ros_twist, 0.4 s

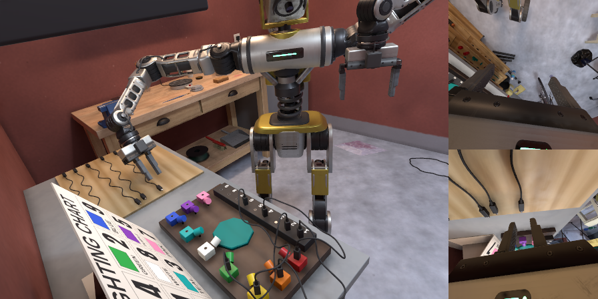R 379 -431 73, 23 48 -85, -91 42 0, 28. L 262 219 260, 0 0 -100, 0 100 0, 110. Base. Camera 1038 44 524, -84 -27 -47, -23 96 -15

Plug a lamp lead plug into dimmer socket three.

right_twist: {linear: {x: -0.002, y: -0.002, z: -0.012}, angular: {x: 0.09, y: -0.05, z: -0.09}}
right_gripper: {position: 0.028}
left_twist: {linear: {x: 0.000, y: 0.000, z: 0.000}, angular: {x: 0.00, y: 0.00, z: 0.00}}
left_gripper: {position: 0.110}
cmd_vel: {linear: {x: 0.000, y: 0.000}, angular: {z: 0.000}}
